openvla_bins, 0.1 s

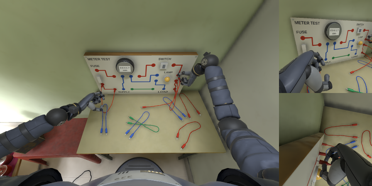R 260 -98 703, -73 -2 68, 50 66 56, 2, tips 20 34 107, 20 56 108, 6 45 63, -10 43 56, -22 42 51. L -202 58 596, 67 30 68, 0 92 -40, 16, tips 17 -25 106, 17 -69 108, 7 -43 74, -10 -40 66, -21 -39 60. Base. Head 0 52. Camera 695, 0 -62 -78

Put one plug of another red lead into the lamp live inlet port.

129 128 128 128 128 128 0 128 129 127 128 127 127 128 128 128 128 128 128 128 128 128 128 128 128 128 128 128 44 128 128 128 128 128 128 128 128 128 128 128 128 128 128 128 128 128 128 128 128
